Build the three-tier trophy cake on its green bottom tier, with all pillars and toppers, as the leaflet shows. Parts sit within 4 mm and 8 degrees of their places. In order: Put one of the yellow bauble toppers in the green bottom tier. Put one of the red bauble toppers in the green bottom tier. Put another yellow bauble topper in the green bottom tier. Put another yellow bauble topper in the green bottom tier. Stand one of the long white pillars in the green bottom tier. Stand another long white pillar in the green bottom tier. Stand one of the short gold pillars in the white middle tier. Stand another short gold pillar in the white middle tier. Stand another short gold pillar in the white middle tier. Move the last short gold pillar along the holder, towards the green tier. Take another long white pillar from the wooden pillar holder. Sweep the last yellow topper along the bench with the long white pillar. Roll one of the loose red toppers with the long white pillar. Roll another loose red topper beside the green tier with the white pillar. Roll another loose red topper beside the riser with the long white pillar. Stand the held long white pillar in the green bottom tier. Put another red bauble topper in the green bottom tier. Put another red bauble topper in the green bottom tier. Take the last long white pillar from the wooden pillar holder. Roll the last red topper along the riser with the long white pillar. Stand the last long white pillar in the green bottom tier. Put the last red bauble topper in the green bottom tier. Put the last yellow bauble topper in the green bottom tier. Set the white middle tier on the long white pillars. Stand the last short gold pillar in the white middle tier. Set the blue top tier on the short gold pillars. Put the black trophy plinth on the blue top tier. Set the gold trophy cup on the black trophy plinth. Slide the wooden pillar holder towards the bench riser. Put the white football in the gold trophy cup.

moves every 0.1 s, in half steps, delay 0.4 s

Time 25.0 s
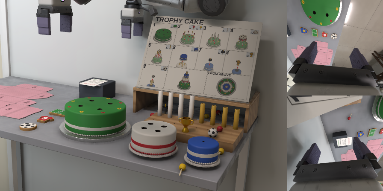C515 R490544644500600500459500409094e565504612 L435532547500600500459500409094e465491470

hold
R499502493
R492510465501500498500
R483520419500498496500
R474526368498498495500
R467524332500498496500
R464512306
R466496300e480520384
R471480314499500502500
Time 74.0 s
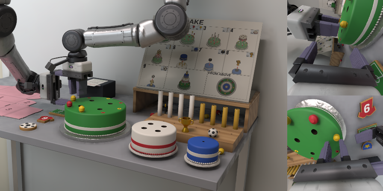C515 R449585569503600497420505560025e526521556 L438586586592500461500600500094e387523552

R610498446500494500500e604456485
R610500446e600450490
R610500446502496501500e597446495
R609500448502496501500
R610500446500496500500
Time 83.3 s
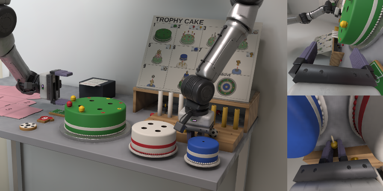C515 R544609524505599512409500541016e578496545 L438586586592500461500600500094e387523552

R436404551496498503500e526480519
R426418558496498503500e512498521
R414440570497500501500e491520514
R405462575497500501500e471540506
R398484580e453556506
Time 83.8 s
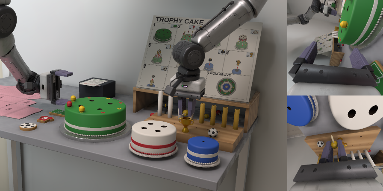C515 R535584530505599510409500541016e590486548 L438586586592500461500600500094e387523552

R398496580499500502500e438566508
R398500580497500501500e430570511
R399500578497500501500e424570515
R398500580497500501500e417566521
R398500580e412564527
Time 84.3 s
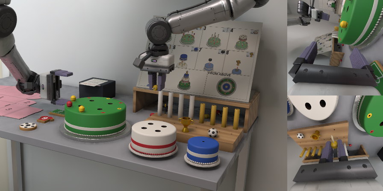C515 R511573549504600508408500540016e586492551 L438586586592500461500600500094e387523552

R400500581499500502500
R401502579496500503500
R401504579
R401508579497500501500e399544550
R401518577496498503500
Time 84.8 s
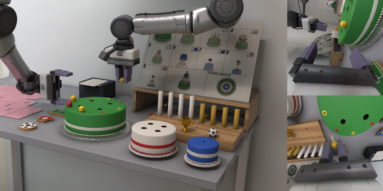C515 R484573570503600506408501540016e565510556 L438586586592500461500600500094e387523552

R405528575494498504500
R413524558
R423514541497500501500
R433502524
R446492516e450502521
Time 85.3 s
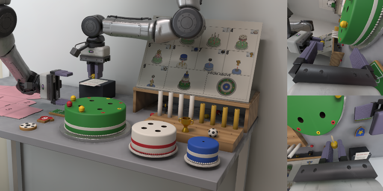C515 R457576591501600502408500539016e538523567 L438586586592500461500600500094e387523552

R466480511
R485470504
R493466492
R492468483
R492478479
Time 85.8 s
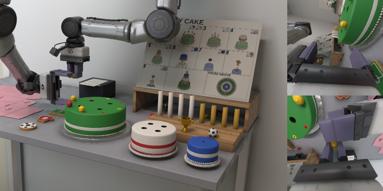C515 R439578599501600500408501539016e518525575 L438586586592500461500600500094e387523552

R496488480
R516494485
R537496487
R560502475
R575508458e579494473
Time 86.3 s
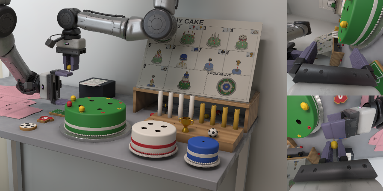C515 R437570596500600500408500539017e515525574 L438586586592500461500600500094e387523552

R582516435e590486463
R587524419e593478453
R588528411e593472449
R588528411e591468452
R586526412e587462457
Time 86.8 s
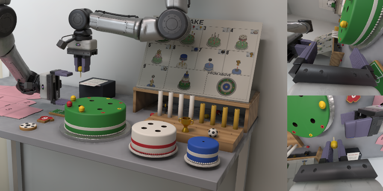C515 R450571589500600500408500539016e527524569 L438586586592500461500600500094e387523552

R585526414e580460462
R577524421e569462471
R563524437
R539526461
R517528482
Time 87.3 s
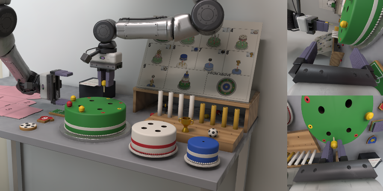C515 R474578566500600500408500539016e551517557 L438586586592500461500600500094e387523552

R504520495
hold
R500500500
hold
hold
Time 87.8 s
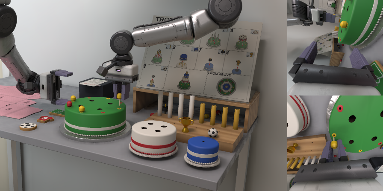C515 R486585554500600500408500539016e562510552 L438586586592500461500600500094e387523552

R500500500504500502500
R500502500508500502500
R501502498508500502500
R499502497508500502500
R498504499510500502500
R498504499508500502500
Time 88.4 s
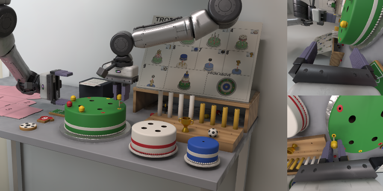C515 R486585554500600502408499539016e562510552 L438586586592500461500600500094e387523552

R501508498504500500500
R500512500
R500510500
hold
hold
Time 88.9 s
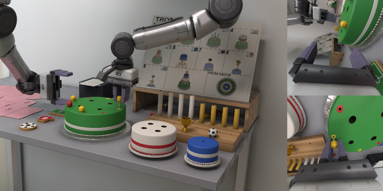C515 R486586554498600509408495539016e562509550 L438586586592500461500600500094e387523552

hold
R500514500
R500526500500500500508
R500522500e494506508
Re498504508
hold
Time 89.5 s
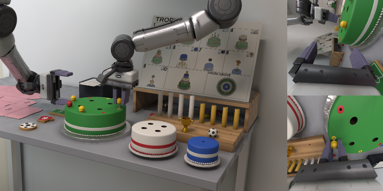C515 R486588554499600510408495539016e562510550 L438586586592500461500600500094e387523552

hold
hold
hold
hold
R504482502
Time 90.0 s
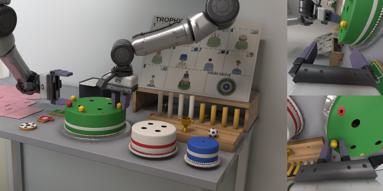C515 R485591554498600510408495539024e560511551 L438586586592500461500600500094e387523552

R508464506
R523466517
R540480532498502499500
R561486549494502499500e556484540
R575488562494502499500e569478555
R584488571494504499500e573470561
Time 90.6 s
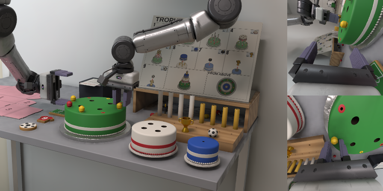C515 R486587554499600510408495539024e562510551 L438586586592500461500600500094e387523552

R585486569494504499500e571464560
R578486564494502499500e566462558
R568488557494502499500e555464552
R549492541e537470539
R532496526498502499503e524480525
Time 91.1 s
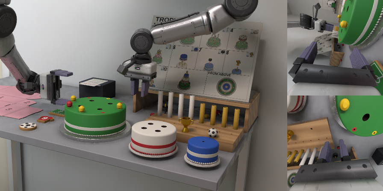C515 R503583567499600505409497541024e578504561 L438586586592500461500600500094e387523552

R515498511
R505500504498500499500
hold
hold
hold
